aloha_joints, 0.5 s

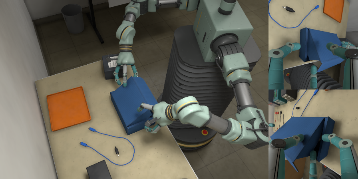R joints 88 4 -84 81 -101 58 -24, 514 222 110, 6 71 -70, -8 -70 -71, 52, tips 0 -35 147, 29 17 147, -29 17 146. L joints -14 84 35 111 -103 90 -37, 431 440 156, 48 -38 -79, 70 -38 61, 78, tips 0 46 147, 39 -22 147, -45 -24 146. Torso joints 289. Base. Camera 529 888 978, -5 -58 -81, -100 7 1
[-0.237, 1.474, 0.614, 1.936, -1.790, 1.579, -0.654, 0.55, 0.000, 0.046, 0.147, 0.039, -0.022, 0.147, -0.045, -0.024, 0.146, 1.539, 0.068, -1.474, 1.422, -1.767, 1.019, -0.425, 0.37, 0.000, -0.035, 0.147, 0.029, 0.017, 0.147, -0.029, 0.017, 0.146, 0.289, 0.000, 0.000, 0.000]

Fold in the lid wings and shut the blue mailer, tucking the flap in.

[-0.285, 1.804, 0.604, 2.029, -1.765, 1.574, -0.034, 0.52, 0.000, 0.046, 0.147, 0.039, -0.023, 0.147, -0.040, -0.023, 0.146, 1.539, 0.064, -1.477, 1.417, -1.766, 1.023, -0.428, 0.35, 0.000, -0.031, 0.146, 0.029, 0.017, 0.147, -0.030, 0.015, 0.146, 0.289, 0.000, 0.000, 0.000]
